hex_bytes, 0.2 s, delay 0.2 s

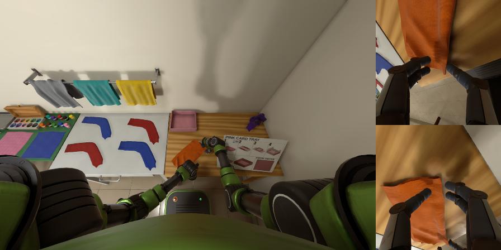R 143 983 394, -2 100 1, 70 2 -71, 27, tips 0 -23 146, 12 21 147, -12 21 147. L -24 985 218, -35 86 36, 61 50 -62, 30, tips 0 24 146, 12 -23 147, -12 -23 147. Base. Head 0 57. Camera 1020, 0 84 54, 100 0 0

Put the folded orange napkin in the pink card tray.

8078257907AD8127FDAEF8007EA80080081B8008008158007FC818772800800800A538008248008007EF8008007E7800800800800800800
